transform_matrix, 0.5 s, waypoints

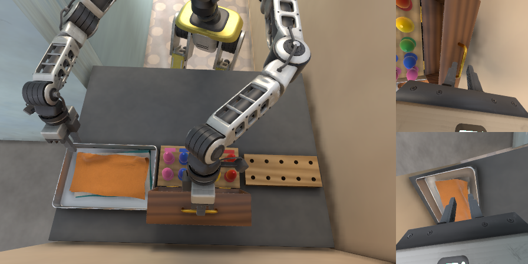R 660 -216 889, 31 10 -95, -89 -31 -32, 28. L 698 237 999, 45 16 -88, 83 28 48, 23. Base. Camera 730 227 1561, -35 -11 -93, -35 94 2
right matrix: 0.330 -0.892 0.308 0.660 -0.944 -0.314 0.102 -0.216 0.005 -0.324 -0.946 0.889; gripper: 0.028
left matrix: -0.323 0.830 0.455 0.698 0.946 0.280 0.161 0.237 0.006 0.482 -0.876 0.999; gripper: 0.023
base: 0.000 0.000 0.000

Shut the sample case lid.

right matrix: 0.330 -0.892 0.308 0.660 -0.944 -0.314 0.102 -0.216 0.006 -0.324 -0.946 0.889
left matrix: -0.323 0.830 0.455 0.709 0.946 0.280 0.161 0.240 0.006 0.482 -0.876 0.979; gripper: 0.020
